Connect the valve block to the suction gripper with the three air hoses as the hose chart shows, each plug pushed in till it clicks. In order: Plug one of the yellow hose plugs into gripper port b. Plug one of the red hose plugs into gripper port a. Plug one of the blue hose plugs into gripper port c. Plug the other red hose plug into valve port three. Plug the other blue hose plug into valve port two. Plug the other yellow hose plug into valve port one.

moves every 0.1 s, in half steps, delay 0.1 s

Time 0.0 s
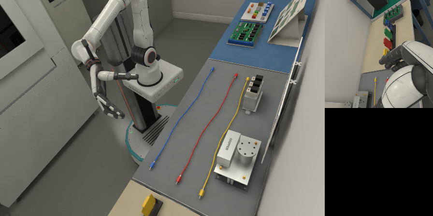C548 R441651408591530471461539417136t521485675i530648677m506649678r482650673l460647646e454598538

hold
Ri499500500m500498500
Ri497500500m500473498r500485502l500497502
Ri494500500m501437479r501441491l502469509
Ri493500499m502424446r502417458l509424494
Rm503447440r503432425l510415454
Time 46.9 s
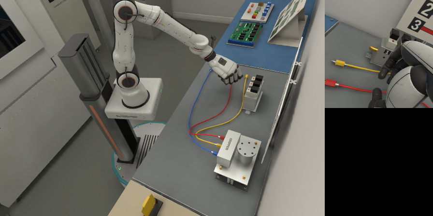C548 R564729500513598512584496446011t524543655i525590656m509561605r486557594l470555584e449600487

R536526555497470509500
R520518530499480506500
R510510510499488503500
R504502499
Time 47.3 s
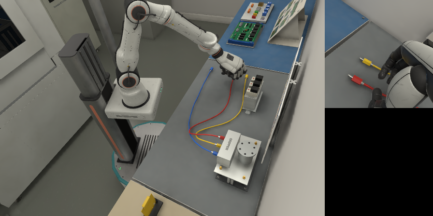C548 R569733508505599510592500461011t524543655i525590656m509561605r486557594l470555584e456603490

hold
hold
hold
hold
hold
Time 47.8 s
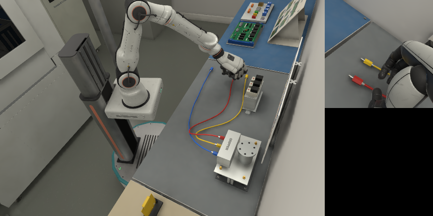C548 R569734508505599511592500461011t524543655i525590656m509561605r486557594l470555584e457603489

R498500497
hold
R498498497
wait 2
R504508509
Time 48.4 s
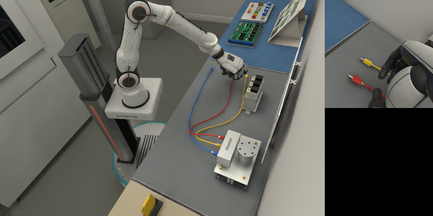C548 R569734507505599511592500461011t524543655i525590656m509561605r486557594l470555584e457603489

R509516520500502500500
R512528531500504500500
R514532534
R511532526500502500500
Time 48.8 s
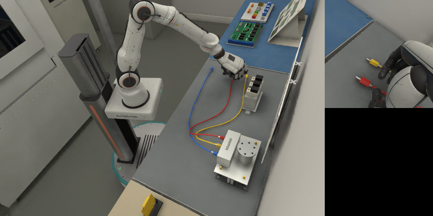C548 R572740513505599511591500459011t524543655i525590656m509561605r486557594l470555584e463607493

R507524514
R502518506
R499510503
R498504501
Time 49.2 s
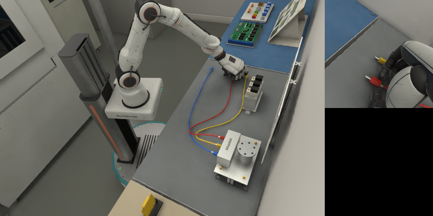C548 R573744516505599511591500459011t524543655i525590656m509561605r486557594l470555584e467609495

Rt501500500
hold
Rt501500500
hold
R499498498
R499494498
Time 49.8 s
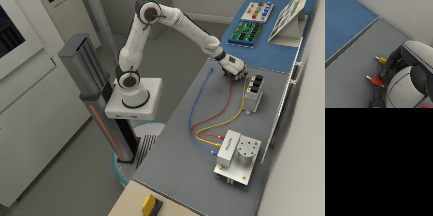C548 R573744516505599511591500459011t524544654i525590656m509561605r486557594l470555584e467609495

hold
hold
hold
Rt500505500i501495500
hold
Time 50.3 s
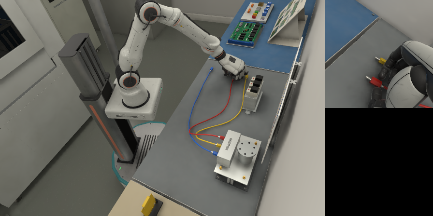C548 R573744516505599511591500459009t525545654i525589657m509561605r486557594l470555584e466609495

Ri501495500
Rt500502500i500495500
Rt500502500i500495500
Rt500503500i500498500
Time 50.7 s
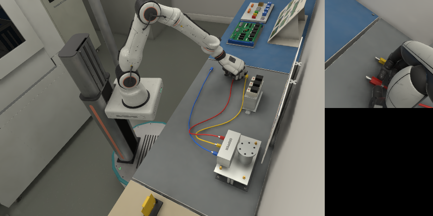C548 R573744516505599511591500459002t525549655i526583657m509562605r486557594l470555584e466609495

R497498499t500500499i500498499r500500499
Rt500504497i501494496m500500496r500500496l500501497
Rt501508495i502490494m500499495l501500496
Rt501509496m500500495r500500496l501501496
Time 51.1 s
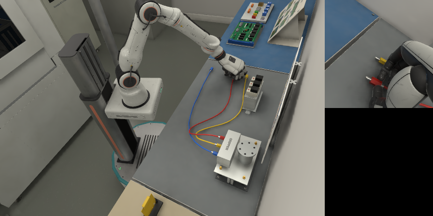C548 R573744516505599511591500459000t524550653i526581656m509561602r486557591l470556582e466609495

R499490498t501510496i501490496m500500495r500500496l501501496
R499474498t501510497m500500495r500500496
R495464496502508499500i502491496m500500496r500501496l500501497
R489462491502522499500m500500496r500501496l500501497
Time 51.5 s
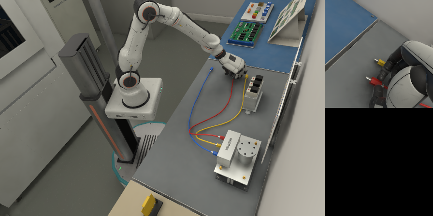C548 R573740516506599511590500457000t524550654i526581656m509561596r486557586l470557577e464607494

R483466483501534497500m500500496r500501496l500501497
R477472474501542497500m500500496r500501496l500501497
R472480466500544500500
R468484461500546500500i501490495m500502498r500502497l500501498
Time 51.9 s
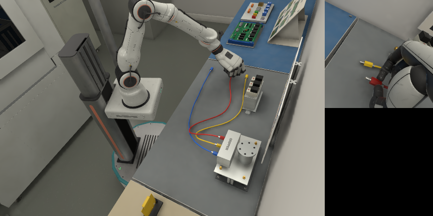C548 R569733511511599510573499432000t524550654i526581656m509561591r486559581l469558573e459605495

R469486458499548498500
R468490457499548498500
R466492455500546500500
R465494453500546500500
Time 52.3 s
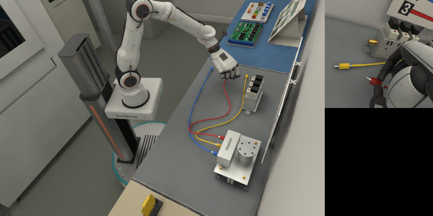C548 R562731501516599506545498411000t524550654i526581656m509563590r486560580l469559572e458605495

R467494452500548500500
R467496452500548500500
R469498451499548498500
R469500448499548498500
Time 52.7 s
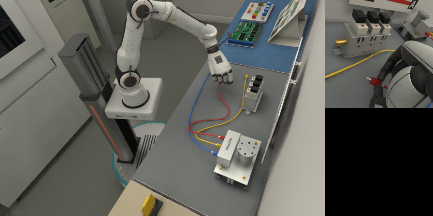C548 R557730492518598501515499401000t524550654i526581656m509563590r486560580l469559572e458605495

R471500447500548500500
R475502449502546499500
R477504450501548497500
R481506448499548498500
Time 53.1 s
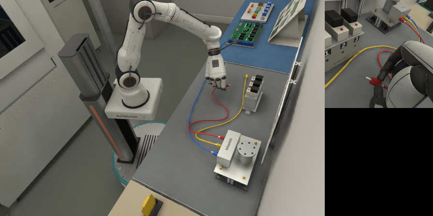C548 R551730480520598494474500403000t524550654i526581656m509563590r486560580l469559572e462606493

R492508450500540500500
R507512454500528500500
R517510464500518500500
R518504477
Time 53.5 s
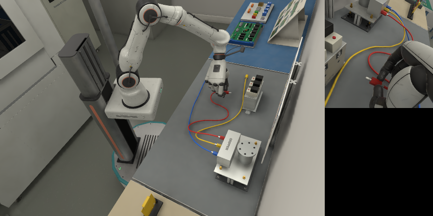C548 R551732471519598490453500411000t524550654i526581656m509563590r486560580l469559572e467609491

R512500489
hold
R499498498
hold
hold
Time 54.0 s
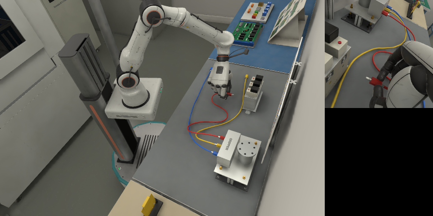C548 R554733469518598490452500412000t524550654i526581656m509563590r486560580l469559572e471611491

R510496493502502503500
R521496485505504507500
R534496479507506510500
R539496475505508511500
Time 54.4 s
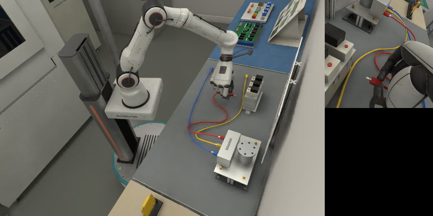C548 R557733467515599492450500413000t524550654i526581656m509563590r486560580l469559572e473612490

R537496477504506509500
R529498482
R520498486
R513498491502500499500
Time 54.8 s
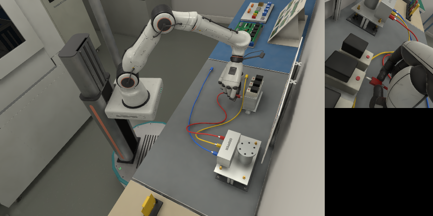C548 R565732463508599494447499415000t524550654i526581656m509563590r486560580l469559572e482619488

R509498492
R507498493499500498500
R502498496
hold
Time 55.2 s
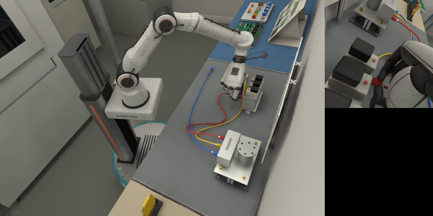C548 R567732462509599494447499415000t524550654i526581656m509563590r486560580l469559572e483620487

hold
Rt503509496m500501499r499501499
hold
R501498497t503516493i503484491m500500501r499501501l501500501
R504498495t504522489i504479487m500500501r500500501
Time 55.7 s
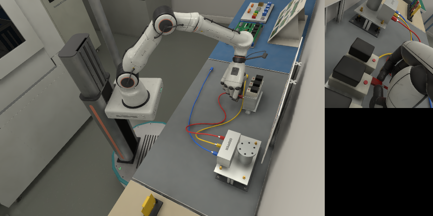C548 R567732462509599494447500415001t524550654i526581656m509564589r486561579l469559572e483620487

R505498494t504523489
R505498494500502500500t505523489i505477487m500500499r500500499
R508498494i503476486l500500499
R508498494502502499500
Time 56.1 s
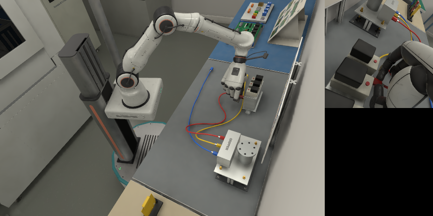C548 R568732461509599494446499416000t524552653i526581657m509564589r486561580l469559573e485621487

R507496493502504499500
R509496492
R512498492500502500500
R513498491500502500500
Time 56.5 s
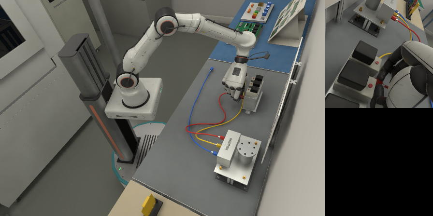C548 R568732461509599494444500417000t523552653i526581657m509564589r486561580l469559572e486622487

R515498490500502500500
R518498487500502500500t505522489
R512498489500502500500
R510496490
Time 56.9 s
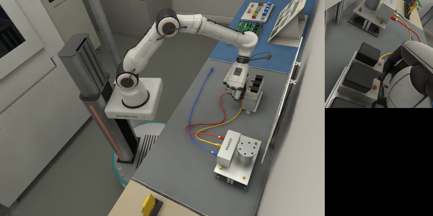C548 R570732461508599494441499419000t522552653i526581657m509564589r486561580l469559572e487624486

hold
hold
R507496493500496500500
R505496494
R504498495502494499500
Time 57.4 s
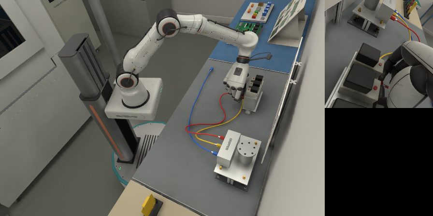C548 R570732461509599493442499419000t522552653i526581657m509564589r486561580l469559572e487624487

R501498494
R499498496501496502500
R501498497501496502500
R499498498500496500500
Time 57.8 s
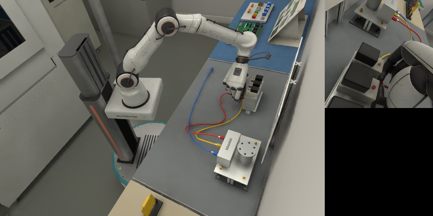C548 R569732461509599494444500417000t523552653i526581657m509564589r486561580l469559572e486623487

R496498498500496500500
R496498498500496500500
R494498499500496500500
hold
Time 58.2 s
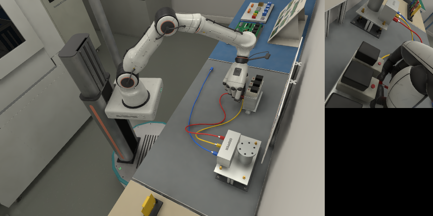C548 R569732461509599494446500416000t523552653i526581657m509564589r486561580l469559572e485622487

hold
R497498499t502517492i503482489
R499498498t501506498i501493497
R499496498t500499500i499500500
R497494499t500499500i500501500
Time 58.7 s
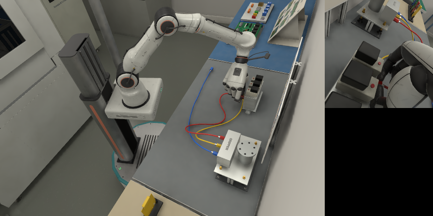C548 R569732461509599494447499415001t523550654i526582658m509564589r486561580l469559572e485622487

R494482502t500499499i500501499
R486468505t500499499i500502499
R474460515499492496500t500495500i499507499m500499503r500499502l500499502
R461464527500482493500t501494501i499507500m500499508r500496505
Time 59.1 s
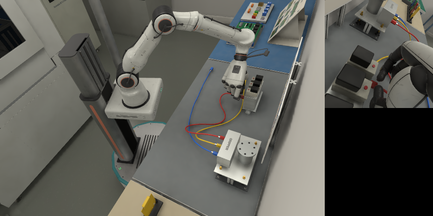C548 R567727462510599494447500415004t523549653i526584657m509564589r486560580l469559572e483620487

R450470547498468487500t501496501m500497510r500498508l501497507
R445478565495456482500m500499510r500499506l501499505
R446486574495450482500m499500508r500500503l502497505
R451492577494448485500t500500501r500500503l501498504
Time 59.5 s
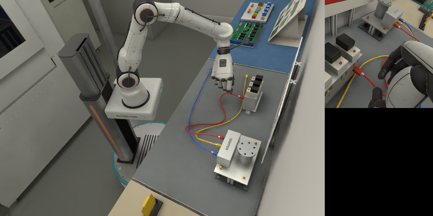C548 R556722476524597497478502402011t524544654i525590657m509561602r486558588l469556579e458604490

R456498577495448489500r500500503
R460502579494446492500m500500501r500500503l501500503
R463504579494446495500r500500503
R465506580493446497500m500500501r500500503l500501502
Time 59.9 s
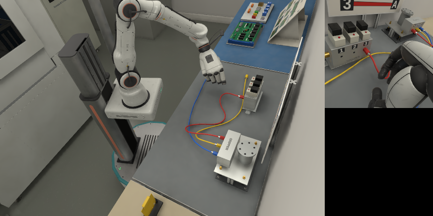C548 R549722492531595502514498401011t524544655i525590657m509562605r486557591l470554583e446600490

R469510578494446502500
R472512575493444505500
R475516573494446509500
R479518571495446511500
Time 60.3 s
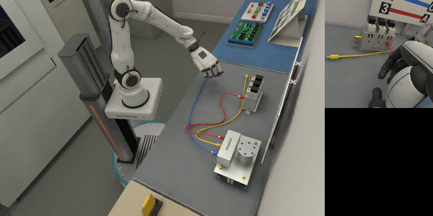C548 R542725509527596508554492416011t524544655i525590657m509561605r486557594l470555584e437598489

R484522565495448513500
R487524555494450516500
R492524542496460515500
R497522527496470512500
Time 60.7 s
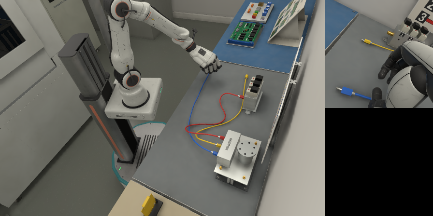C548 R537731525511599510584496445011t524544655i525590657m509561605r486557594l470555584e437598490

R501518512498480508500
R501510502501490504500
R501502497501496502500
R501500497
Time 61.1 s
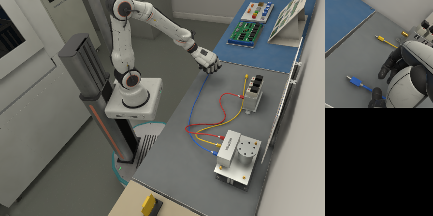C548 R536734526506599510589499454011t524544655i525590657m509561605r486557594l470555584e439598491

hold
hold
R505506511
R510516525
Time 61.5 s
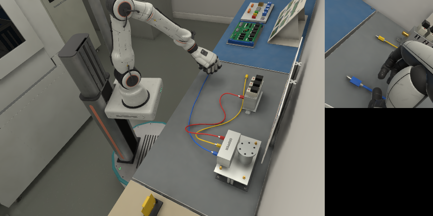C548 R537734527506599510589499454011t524544655i525590657m509561605r486557594l470555584e439598491

R512526535500502500500
R512530535
R510526525
R505518511
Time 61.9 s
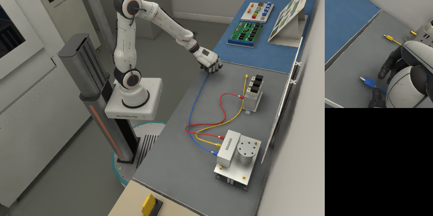C548 R540741535506599510588500453011t524544655i525590657m509561605r486557594l470555584e447602498

R502512503
R502508503
R501504502
hold
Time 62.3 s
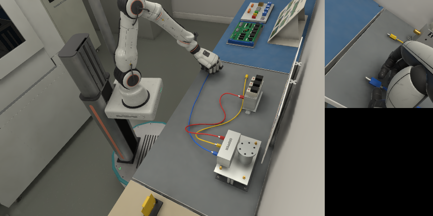C548 R540743536506599510588500453011t524544655i525590657m509561605r486557594l470555584e449602500

hold
hold
Rt500505500i500495500
hold
Ri500494500
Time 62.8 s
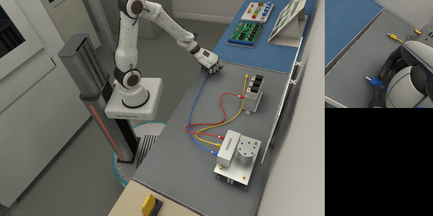C548 R540743536506599510589500454005t524548655i525587657m509561605r486557594l470555584e449603500

Rt500502500i500494500
Rt500502500i501494500
Rt500503500i501494500
Rt500501499i500497498
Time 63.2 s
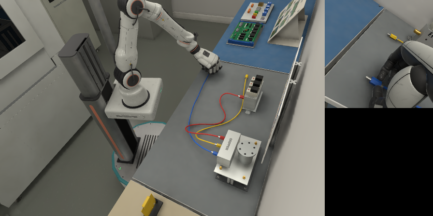C548 R540743536506599510589500453001t524549655i526582658m509561605r486557594l470555584e449603500

Rt501505496i501494495m500500496r500500496l501501497
Rt501509494i502490493m500500495l501501496
Rt501510495r500500496
R499490498t501511496m500500495r500500496l501501496
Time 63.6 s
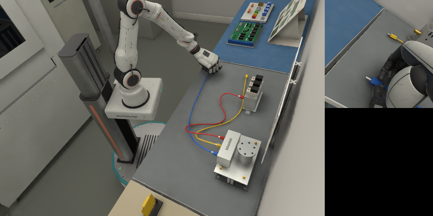C548 R540744536506599510589500453000t524550653i526580656m509561601r486557590l470556581e449603500

R499476498i501490496r500500496
R498466497500506500500m500500496r500501496l501501497
R498460494499516498500t502510496m500500496r500501496l500501497
R495464486496528498500
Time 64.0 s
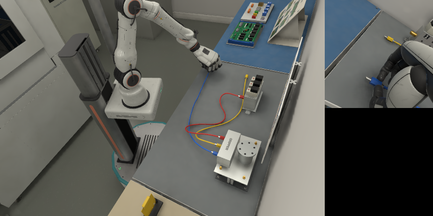C548 R540737535507599510586499448000t524550654i526580656m509562595r486558585l470558576e446601498

R493470473495540496500i502490495m500500496r499501496l500501497
R494478463495544496500
R495484457493546497500m500501497r499501497l500501498
R497488453492546496500
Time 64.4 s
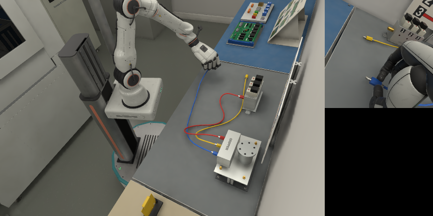C548 R540732528513599503565494424000t524550654i526580656m509562591r486559581l469559573e446601499

R497490451492548496500m500502498r500502498l500501499
R498492448492548496500
R501496446492548496500
R502498443493548497500
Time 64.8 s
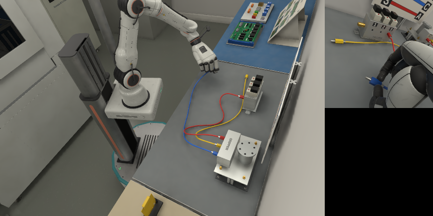C548 R540730518516599494538489408001t524550654i526580656m509564589r486560579l469560572e449603502

R505498441493546497500
R508498438492548496500
R508500438491548497500
R514502436491548497500
